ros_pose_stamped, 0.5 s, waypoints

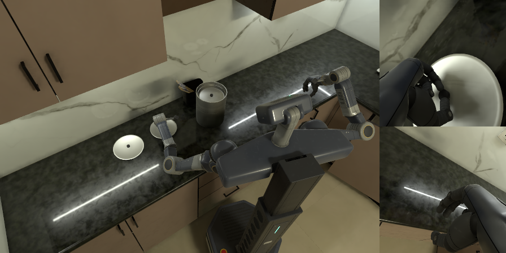R 398 -413 339, 0 0 -100, 100 0 0, 32, tips 15 23 124, 24 71 126, 7 70 125, -10 40 66, -21 39 59. L 637 407 22, 0 0 -100, -100 4 0, 6, tips 17 -31 107, 18 -60 109, 7 -44 67, -10 -40 59, -21 -40 54. Base. Camera -465 487 1321, 63 -15 -77, -26 -97 -2
right_pose: {position: {x: 0.3983, y: -0.4129, z: 0.3391}, orientation: {x: -0.706, y: -0.708, z: 0.000, w: 0.000}}
right_gripper: {position: 0.0325}
right_thumb: {thumb_x: 0.0146, thumb_y: 0.0232, thumb_z: 0.1243}
right_index: {index_x: 0.0239, index_y: 0.0710, index_z: 0.1257}
right_middle: {middle_x: 0.0067, middle_y: 0.0704, middle_z: 0.1253}
right_ring: {ring_x: -0.0103, ring_y: 0.0403, ring_z: 0.0657}
right_little: {little_x: -0.0213, little_y: 0.0394, little_z: 0.0594}
left_pose: {position: {x: 0.6369, y: 0.4068, z: 0.0219}, orientation: {x: -0.692, y: 0.722, z: -0.001, w: 0.001}}
left_gripper: {position: 0.0058}
left_thumb: {thumb_x: 0.0175, thumb_y: -0.0311, thumb_z: 0.1074}
left_index: {index_x: 0.0179, index_y: -0.0599, index_z: 0.1089}
left_middle: {middle_x: 0.0066, middle_y: -0.0440, middle_z: 0.0669}
left_ring: {ring_x: -0.0098, ring_y: -0.0404, ring_z: 0.0594}
left_little: {little_x: -0.0210, little_y: -0.0403, little_z: 0.0536}
base: {forward: 0.0000, left: 0.0000, turn_left: 0.000}

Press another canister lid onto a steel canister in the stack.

right_pose: {position: {x: 0.3975, y: -0.4129, z: 0.3394}, orientation: {x: -0.706, y: -0.708, z: 0.000, w: 0.000}}
right_gripper: {position: 0.0326}
right_thumb: {thumb_x: 0.0148, thumb_y: 0.0231, thumb_z: 0.1243}
right_index: {index_x: 0.0239, index_y: 0.0712, index_z: 0.1256}
right_ring: {ring_x: -0.0104, ring_y: 0.0403, ring_z: 0.0656}
right_little: {little_x: -0.0209, little_y: 0.0394, little_z: 0.0595}
left_pose: {position: {x: 0.6379, y: 0.3837, z: 0.1337}, orientation: {x: -0.689, y: 0.725, z: -0.001, w: 0.002}}
left_gripper: {position: 0.0000}
left_thumb: {thumb_x: 0.0201, thumb_y: -0.0518, thumb_z: 0.0945}
left_index: {index_x: 0.0229, index_y: -0.0391, index_z: 0.0937}
left_middle: {middle_x: 0.0066, middle_y: -0.0450, middle_z: 0.0631}
left_ring: {ring_x: -0.0097, ring_y: -0.0423, ring_z: 0.0557}
left_little: {little_x: -0.0212, little_y: -0.0413, little_z: 0.0513}
base: {forward: 0.0000, left: -0.0001, turn_left: 0.000}
